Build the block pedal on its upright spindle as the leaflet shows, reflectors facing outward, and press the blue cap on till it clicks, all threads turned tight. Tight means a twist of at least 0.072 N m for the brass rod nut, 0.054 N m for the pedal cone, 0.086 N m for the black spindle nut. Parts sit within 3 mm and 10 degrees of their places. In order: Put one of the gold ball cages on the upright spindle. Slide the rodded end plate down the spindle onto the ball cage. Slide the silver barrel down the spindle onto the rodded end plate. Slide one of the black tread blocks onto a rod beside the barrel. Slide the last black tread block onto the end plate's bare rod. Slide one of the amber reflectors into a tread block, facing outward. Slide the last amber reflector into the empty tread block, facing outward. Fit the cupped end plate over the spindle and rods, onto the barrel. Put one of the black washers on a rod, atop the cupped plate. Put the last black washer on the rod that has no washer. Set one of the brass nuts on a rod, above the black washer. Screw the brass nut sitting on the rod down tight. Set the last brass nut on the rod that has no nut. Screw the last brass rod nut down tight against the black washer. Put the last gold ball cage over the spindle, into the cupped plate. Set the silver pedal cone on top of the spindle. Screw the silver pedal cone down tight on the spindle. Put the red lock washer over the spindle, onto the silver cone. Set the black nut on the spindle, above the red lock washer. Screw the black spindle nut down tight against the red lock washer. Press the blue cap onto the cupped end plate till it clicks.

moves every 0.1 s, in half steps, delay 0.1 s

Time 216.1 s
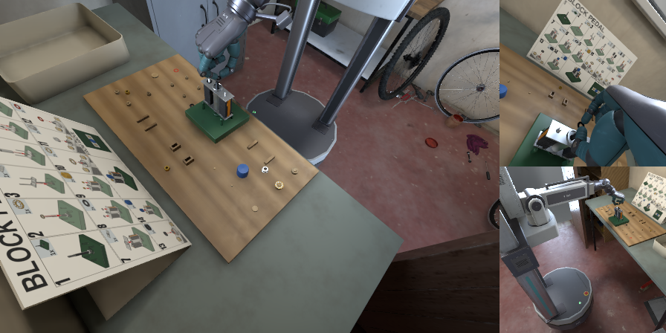C559 R489594360497600498419496442000t518537604i519558604m507532573r492529566l483530558e525542401

R514518493500498498500
R504510496
hold
hold
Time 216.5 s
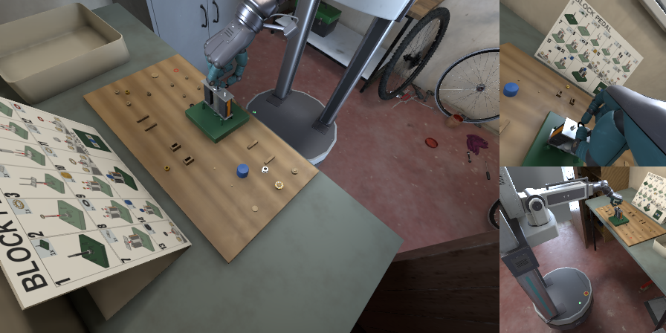C559 R491596359497600498419496441000t518537604i519558604m507532573r492529566l483530558e527544400

Rt499503497r500501498
hold
hold
R496500502
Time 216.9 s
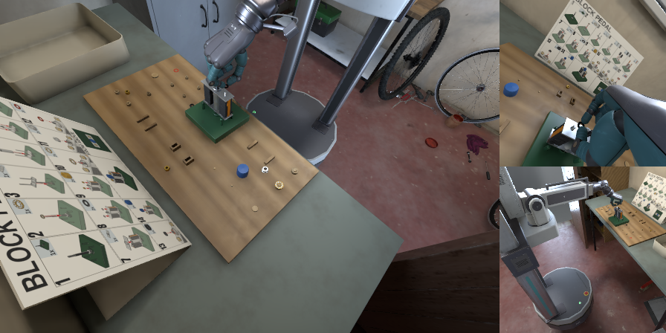C559 R491596359497600498419497441000t518537603i519558604m507532573r492529566l483530558e527544400

hold
hold
hold
R500508494500500502500
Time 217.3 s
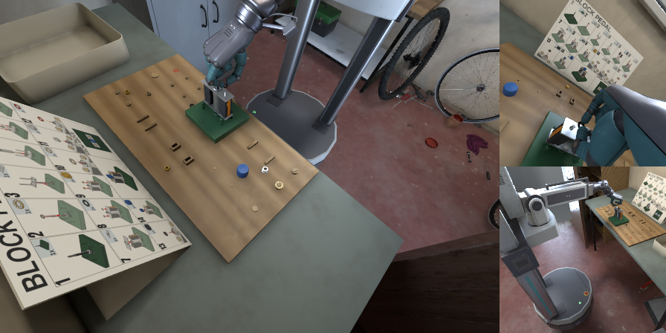C559 R491596360497600498419497441000t517537603i519558604m507532573r492529566l483530558e526544400

R503516490500500504500
R503518492
R500514498
R498510500
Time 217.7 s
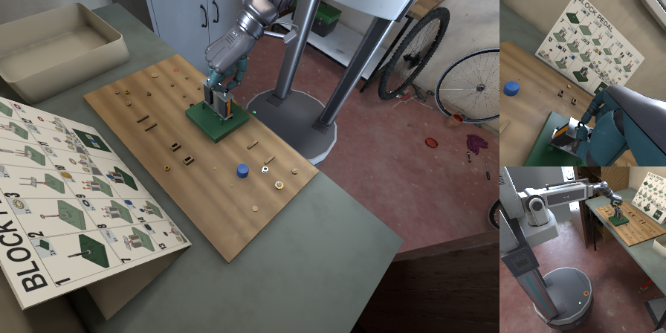C559 R492599358495600498419495441000t517537603i519558604m507532573r492529566l483530558e528546399

R498510500
R498510500
R498510500
R498508500
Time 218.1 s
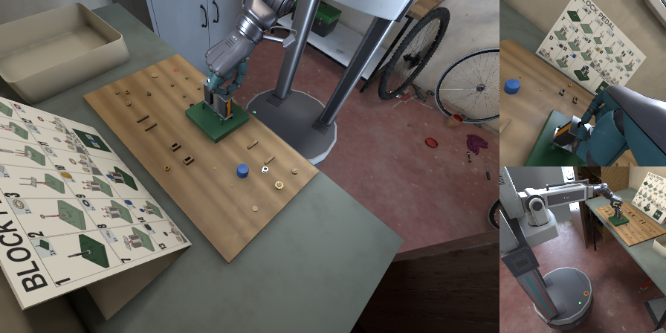C559 R492601358495600498419495441000t517537603i519558604m507532573r492529566l483530558e527548399

hold
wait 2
R498498500t500501499i500497499r500500499
Rt501500500i500500499r500499500
R498498500t500499500i500501500r499500500
